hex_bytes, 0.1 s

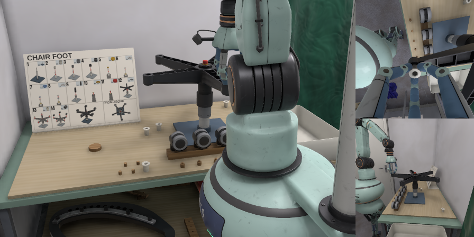R 139 287 937, -1 100 3, 46 -2 89, 14, tips 0 -15 146, 12 7 146, -14 8 146. Base. Camera 581, -1 40 92, 100 2 0

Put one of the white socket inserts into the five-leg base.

800800800800800800DC18007E280281480F8027E3813802800800800
